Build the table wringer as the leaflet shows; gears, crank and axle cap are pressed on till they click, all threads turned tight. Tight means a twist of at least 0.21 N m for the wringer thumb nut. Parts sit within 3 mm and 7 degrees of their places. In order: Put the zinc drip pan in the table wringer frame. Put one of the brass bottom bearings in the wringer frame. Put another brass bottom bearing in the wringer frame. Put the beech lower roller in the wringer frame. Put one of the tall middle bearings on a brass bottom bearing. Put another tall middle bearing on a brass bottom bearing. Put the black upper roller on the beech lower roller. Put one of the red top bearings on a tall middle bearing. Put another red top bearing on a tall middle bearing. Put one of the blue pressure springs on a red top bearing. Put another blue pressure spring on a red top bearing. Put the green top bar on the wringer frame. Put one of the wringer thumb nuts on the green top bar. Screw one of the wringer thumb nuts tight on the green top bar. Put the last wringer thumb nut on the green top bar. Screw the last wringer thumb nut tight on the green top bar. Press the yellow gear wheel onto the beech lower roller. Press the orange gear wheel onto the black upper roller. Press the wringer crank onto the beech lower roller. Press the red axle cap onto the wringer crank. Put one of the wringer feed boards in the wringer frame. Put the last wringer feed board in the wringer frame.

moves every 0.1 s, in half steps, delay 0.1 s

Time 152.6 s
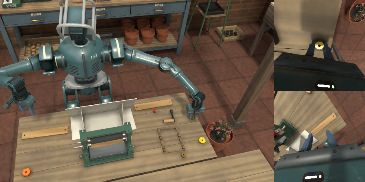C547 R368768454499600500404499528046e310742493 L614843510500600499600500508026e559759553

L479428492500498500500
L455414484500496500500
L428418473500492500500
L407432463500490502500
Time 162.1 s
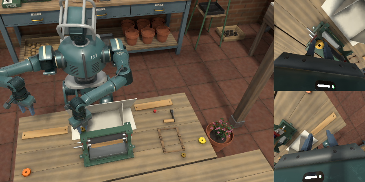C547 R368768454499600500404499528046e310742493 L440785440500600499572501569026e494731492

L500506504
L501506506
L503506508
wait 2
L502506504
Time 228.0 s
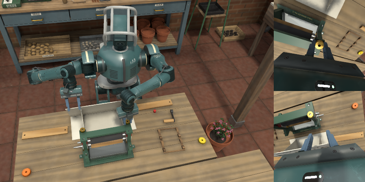C547 R427768461509591459403499476046e363757512 L500786455502600499597499526026e554738506

L498500500502614498500
L498500500502614498500
L498500500502616500500
L498500500502616500500
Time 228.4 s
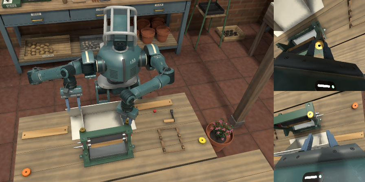C547 R428768461509591459403499476046e363757512 L500786455502600499584498446026e554740505

L498500500502616500500
L498500500502614500500
L498500500502614500500
L498500500502614500500
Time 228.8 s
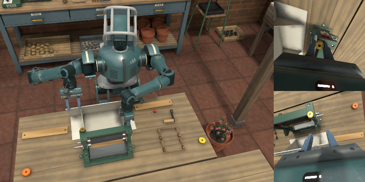C547 R428768461509591459403499476046e363757512 L500786455502600499517498401026e555743505

L498502500504616500500
L498502500504616500500
L498502500502614500500
L500502500502614500500
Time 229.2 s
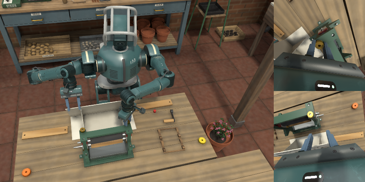C547 R427768461509591459403499476046e363757512 L500786455502600499439500421026e555745504

L500502500502616498500
L500502500502616498500
L500502500502614498500
L500502500502614498500
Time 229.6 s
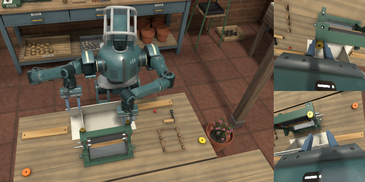C547 R427768461509591459403499476046e363757512 L500786455502600498400501492026e555746504

L500502500502608498500
L500502500502570498500
hold
hold
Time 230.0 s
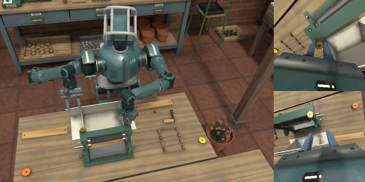C547 R427768461509591459403499476046e363757512 L500786455502600499419502558026e555747504

hold
L500502500500454500510
L500502500498406500508
L500502500498382500500
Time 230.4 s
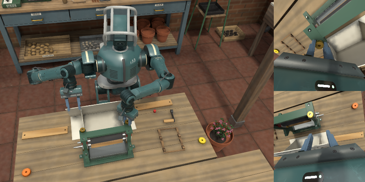C547 R427768461509591459403499476046e363757512 L500786455502600499414502551026e555747504

L500502500498380500500e502486504
L500500500498380500500
L500498500498382502500
L500500500498384502500
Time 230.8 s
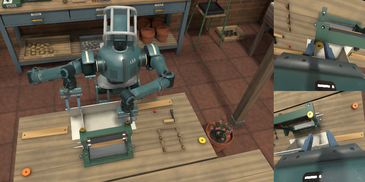C547 R427768461509591459403499476046e363757512 L500786455502600499405502469034e555745504

L500500500498384500500
L500500500498382500500
L500500500498382500500
L502500500498384500500
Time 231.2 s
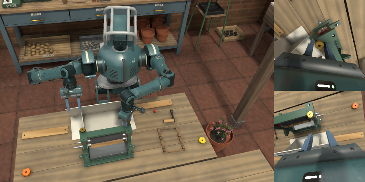C547 R427768461509591459403499476046e363757512 L500786455502600499460500408034e555744504

L500500500498384500500
L500500500498382502500
L500500500496382502500
L500500500498384500500
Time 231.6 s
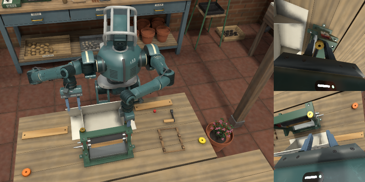C547 R427768461509591459403499476046e363757512 L500786455502600499543498410034e555742505

L500500500498384500500
L498500500498384500500
L500500500498382500500
L500500500498382502500
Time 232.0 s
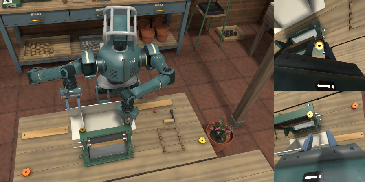C547 R427768461509591459403499476046e363757512 L500786455502600499596498472034e555740506

L500500500498384502500e497482506
L500500500498384500500
L500498500498384500500
L500498500498382500500
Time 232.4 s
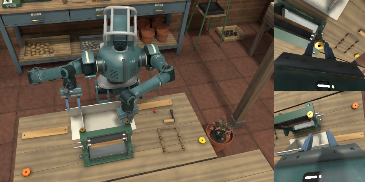C547 R427768461509591459403499476046e363757512 L500786455502600499585499553034e554737507

L500500500498382502500
L500500500498384502500
L500500500498392500500
L500500500500430500500
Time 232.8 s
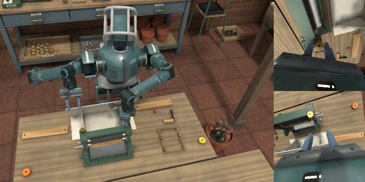C547 R427768461509591459403499476046e363757512 L500786455502600498516501599034e553734508

L500500500500472500500
hold
hold
L500500500502548500490
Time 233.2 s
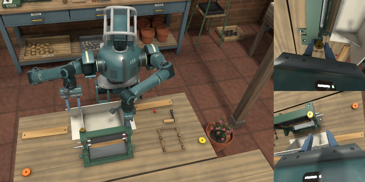C547 R427768461509591459403499476046e363757512 L500786455502600499485502599034e553733508

L500500500502594500500
L500502500502614500500
L500502500502614500500
L500502500502616498500
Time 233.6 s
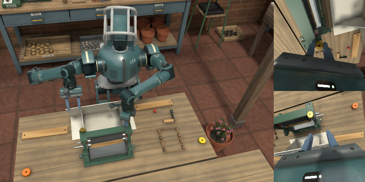C547 R427768461509591459403499476046e363757512 L500786455502600499537500593026e554735507

L502500500502616500497
L500500500502616500500
L500500500502610498500
L500500500500584500500
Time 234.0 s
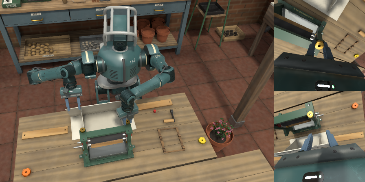C547 R427768461509591459403499476046e363757512 L500786455501600499590499544026e555738506

L500500500500556500500
L500500500502542500500
L500500500502538498500
L500500500500538498500
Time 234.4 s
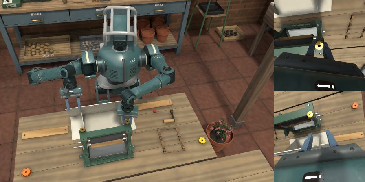C547 R427768461509591459403499476046e363757512 L500786455501600499599498487026e555740506

L500500500500544500500
L500500500500570500500
L500500500502596500500
L500500500502612498500
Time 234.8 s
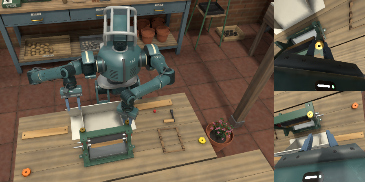C547 R427768461509591459403499476046e363757512 L501786455502600499588498452026e555741505

L500500500502616498500
L498500500502616500500
L498500500502610500500
L498500500502584500500
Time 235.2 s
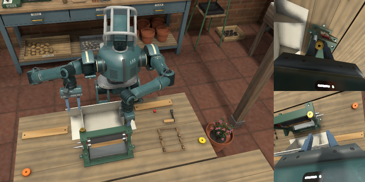C547 R427768461509591459403499476046e363757512 L501786455502600499525498403026e555743505

L498500500502556500500
L498500500502542500500
L498500500500538500500
L498500500500538500500
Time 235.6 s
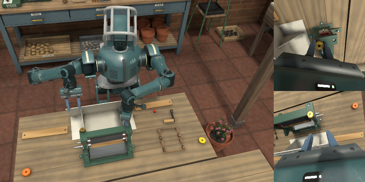C547 R428768461509591459403499476046e363757512 L501786455502600499477499403026e555744504

L498500502502544500500
L498500502502570500500
L498500502502596500500
L498500502502612500500e500500500
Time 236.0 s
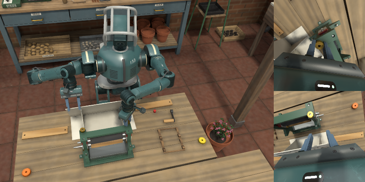C547 R428768461509591459403499476046e363757512 L501786455502600499444500417026e555745504

L500500502502616498500
L500500502502616498500
L500500502504616498500
L500500502504616498500
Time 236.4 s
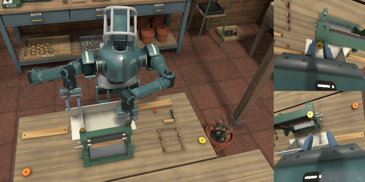C547 R427768461509591459403499476046e363757512 L500786455502600498401501485026e555746504

L500500502502608498500
L500500502502570498500
hold
hold
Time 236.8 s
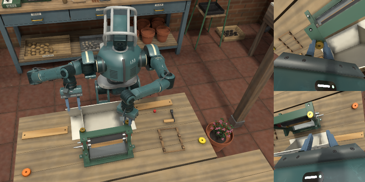C547 R427768461509591459403499476046e363757512 L500786455502600499415502553026e555747504

hold
L500500502500452500508
L500500502498406500500
L500500500498384500500
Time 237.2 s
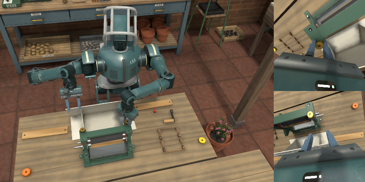C547 R427768461509591459403499476046e364757512 L500786455502600499411502545027e555747504

L502500498498382500500
L502502500498382500500
L500500500498382502500
L500500500498384502500
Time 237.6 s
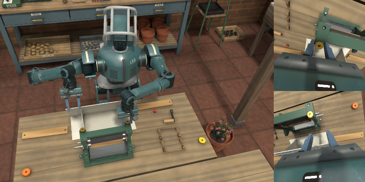C547 R427768461509591459403499476046e364757512 L500786455502600499407502463034e555746504

L500500500498384500500
L500500500498384500500
L500500500498384502500
L500500500498384502500
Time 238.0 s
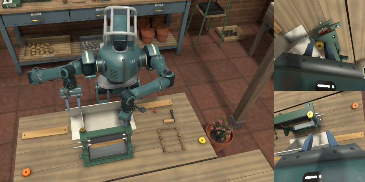C547 R427768461509591459403499476046e364757512 L500786455502600499466500406034e555744504

L500500500498382500500
L500500500498382500500e498484504
L500500500498384500500
L500498500498384502500
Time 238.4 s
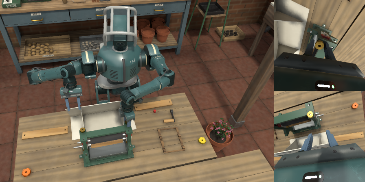C547 R427768461509591459403499476046e363757512 L500786455502600499548498412034e555742505

L500500500498384502500
L500500500498384500500
L500500500498382500500
L500500500498382500500
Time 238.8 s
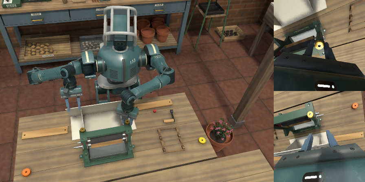C547 R427768461509591459403499476046e363757512 L501786455502600499597498477034e555740506

L500500500498384500500
L500500500498384502500
L500500500498384502500
L502500500498384500500
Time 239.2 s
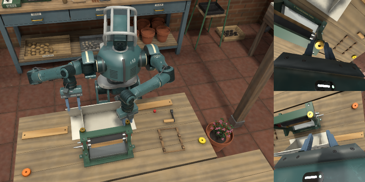C547 R427768461509591459403499476046e363757512 L500786455502600499582499558034e554737506

L500500500498384500500
L498500500498382500500
L500500500500390502500e493480507
L500498500500430502500
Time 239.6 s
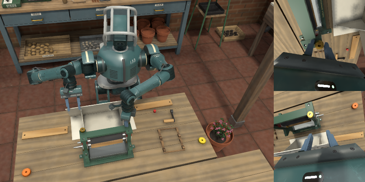C547 R427768461509591459403499476046e363757512 L501786455502600498521501598034e554735507

L500500500500474500500
L500500500
hold
L500500500500508500490
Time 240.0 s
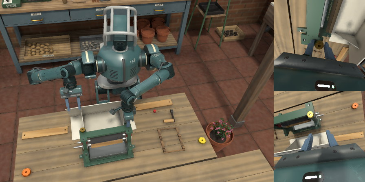C547 R427768461509591459403499476046e363757512 L500786455502600499480501598034e553733508

L500500500500546500500
L500500500502588500500
L500500502502610500500
L500500500502616500500
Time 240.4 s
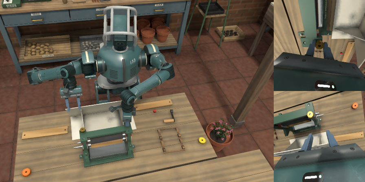C547 R427768461509591459403499476046e363757512 L500786455502600499512501599026e553734508

L500500500502616500496
L500500500502616498500
L500500502502616498500
L500500502502616498500
